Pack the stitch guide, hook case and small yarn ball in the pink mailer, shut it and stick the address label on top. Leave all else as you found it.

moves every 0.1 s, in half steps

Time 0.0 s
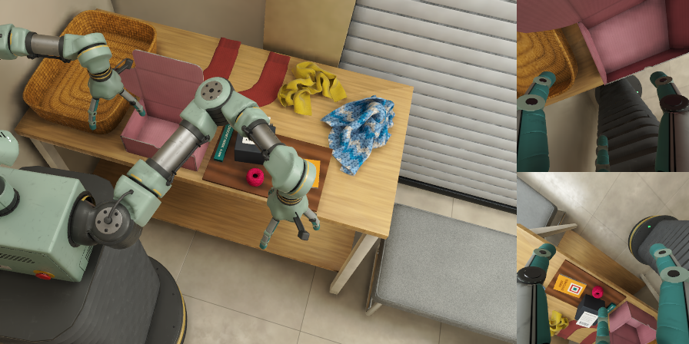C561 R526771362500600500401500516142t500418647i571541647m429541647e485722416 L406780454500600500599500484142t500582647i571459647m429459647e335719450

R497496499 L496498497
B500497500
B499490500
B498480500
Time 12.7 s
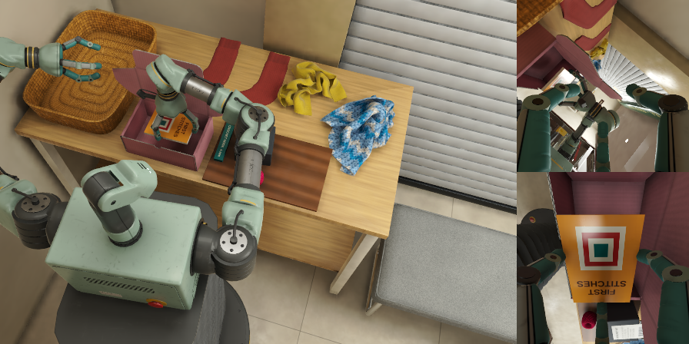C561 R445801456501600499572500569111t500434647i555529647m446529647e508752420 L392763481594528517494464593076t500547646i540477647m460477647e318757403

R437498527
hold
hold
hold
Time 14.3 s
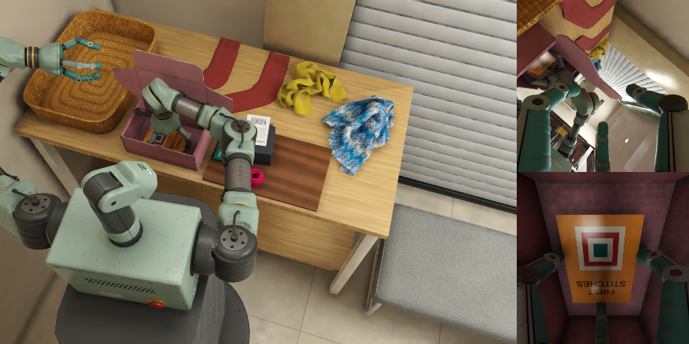C561 R439829459501600500573500569112t500432647i555529647m445529647e497766419 L392763481594529517494464593076t500547646i540477647m460477647e318757404

Rt500498500i502501500m498501500
Rt500497500i503502500m497502500
R501496497t500497500i504502500m496502500
Rt500497500i505504500m495504500
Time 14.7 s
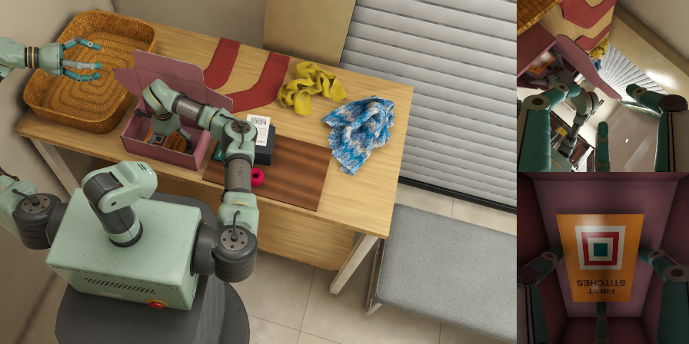C561 R439830458500600500573500569119t500429646i558531647m442530647e498767418 L392763481594529517494464593076t500547646i540477647m460477647e318757404

Rt500499500i503504500m496504500
Rt500501500m498504500
Ri500502500
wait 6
R504496498
hold
hold
R501476497
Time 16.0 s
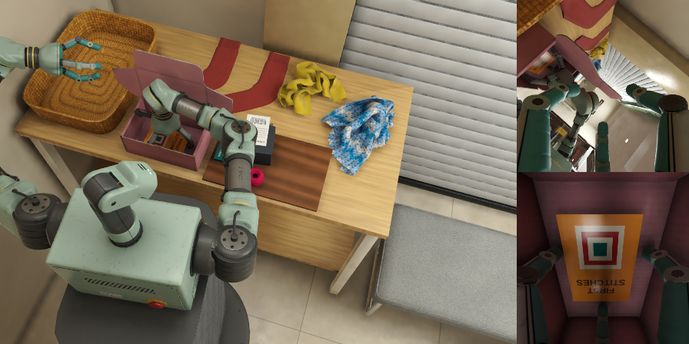C561 R439830459500600500573500569125t500429646i561535647m439535647e498767418 L392763481594529517494464593076t500547646i540477647m460477647e318757404

R495458498501500502500
R472444506505500513500
R442446515507500526500
R421454522510500536500
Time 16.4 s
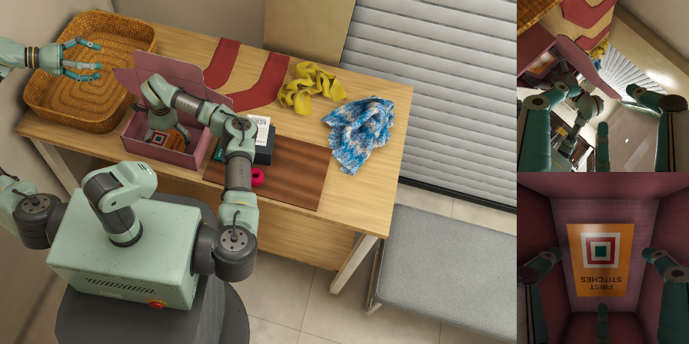C561 R437824459497600501573501569125t500429646i561535647m439535647e497764419 L392763481594528517494464593076t500547646i540477647m460477647e318757404

R413466524511500537500
R426478519509500529500e463520495
R443488512e459514495
R457494509e454508495
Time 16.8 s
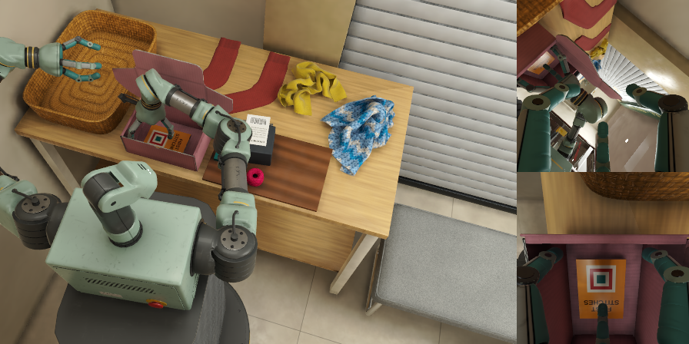C561 R423819464478597506571511569125t500429646i561535647m439535647e493766418 L392763481594529517494464593076t500547646i540477647m460477647e318757404

R465496507
R468496508
R473496505
R487492500
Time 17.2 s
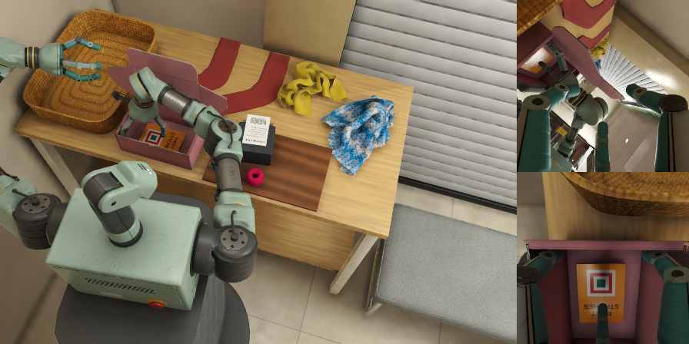C561 R418819465477597507571512569125t500429646i561536647m439535647e486766418 L392763481594529517494464593076t500547646i540477647m460477647e318757404

R501486497i501500499
R509486495
hold
hold
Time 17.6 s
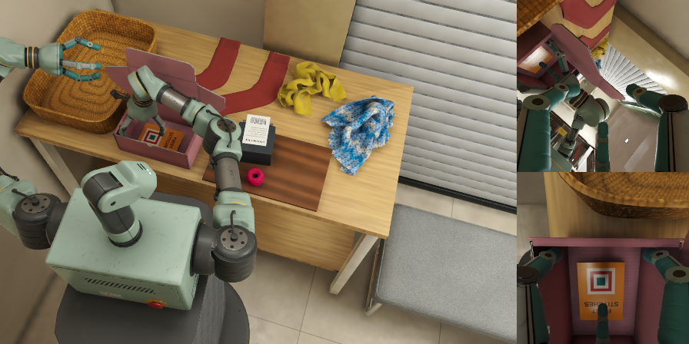C561 R417817465477597507571512569125t500429646i561536646m439535647e487765418 L392763481594528517494464593076t500547646i540477647m460477647e318757404

hold
Ri500500501
hold
R509490495
R522476491
R544452486
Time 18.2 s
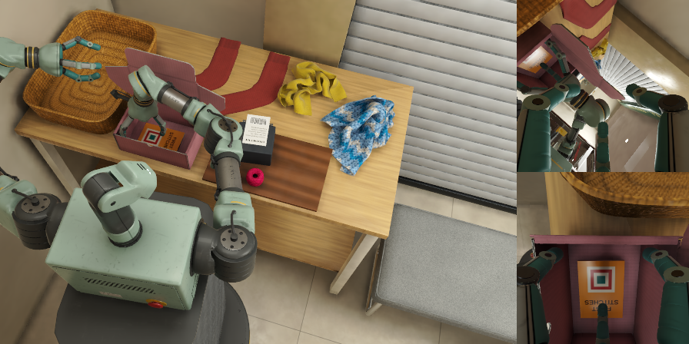C561 R418816465477597507571512569126t500429646i562536647m439535647e488765419 L392763481594528517494464593076t500547646i540477647m460477647e318757404

R567430478
R582418463499496498500t500502500i498499500m502499500
R587418447500488496500t500507501i492495501m508495501
R580432433498480492500t500505500i497498500m504498500e583466499
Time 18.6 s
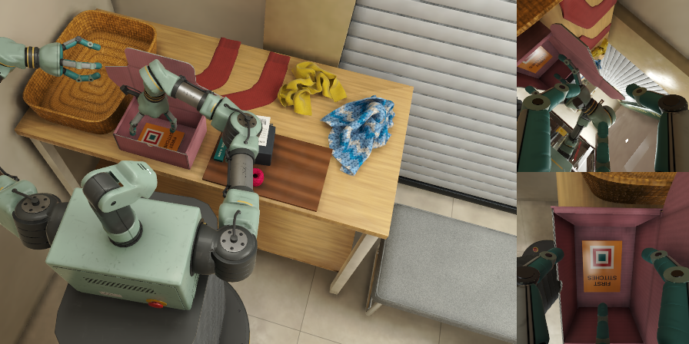C561 R427807461478597507571511570124t500430646i561535647m440535647e502759420 L392763481594528517494464593076t500547646i540477647m460477647e318757404

R565452422497474490500t500500501i500500499m501500500e564474498
R549472422498470488500t500503500i496498500m504498500e550476496
R538486423498470488500t500500499i499499500m502499500e535480497
R532494424498468488500t500503500i496498500m503498500e526484498
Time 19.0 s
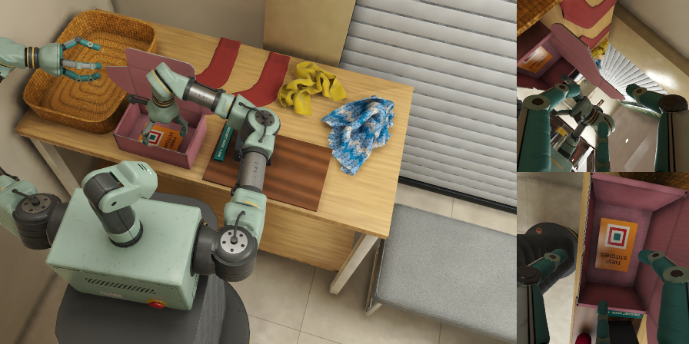C561 R438799448483598504559507580112t500435647i556532647m445532647e512755419 L392763481594528517494464593076t500547646i540477647m460477647e318757403

R531496422498468488500t500503500i497498500m502499500
R530496425498468488500t500504500m503498499
R531498429498468488500i497498500
R531498438498470488500t500503500i497498500m503498500
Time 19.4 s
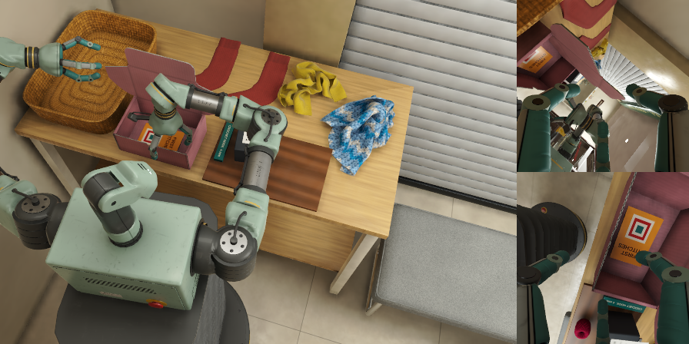C561 R443799437489599500545505589105t500438647i553530647m448530647e516752419 L392763481594528517494464593076t500547646i540477647m460477647e318757404

R535498450498470488500t500503500i497498500m504498500
R538498464498470488500t500509500i496498500m505497500
R542496478498468488500t500503500i496498500
R546496494500468487500t500509500i496498500m504498500
